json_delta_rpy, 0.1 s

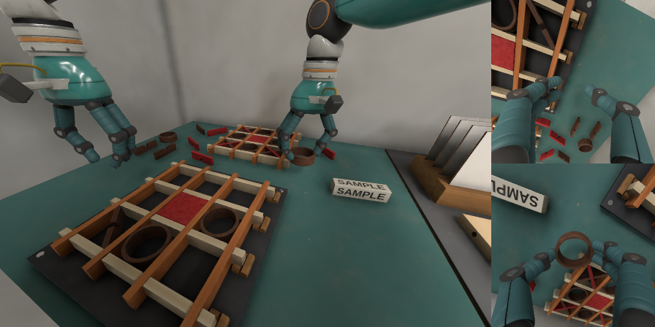R 570 -54 886, 0 1 -100, -31 95 1, 49, tips 0 -33 145, 12 33 146, -12 34 146. L 420 300 920, 1 1 -100, -6 100 1, 33, tips 0 25 145, 12 -25 147, -12 -25 147. Base. Head 10 30. Camera 197 15 1059, 85 15 -50, 17 -99 0

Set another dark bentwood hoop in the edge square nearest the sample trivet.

{"right": {"position": {"x": -12.5, "y": 21.6, "z": 2.7}, "grip": 0.27}}
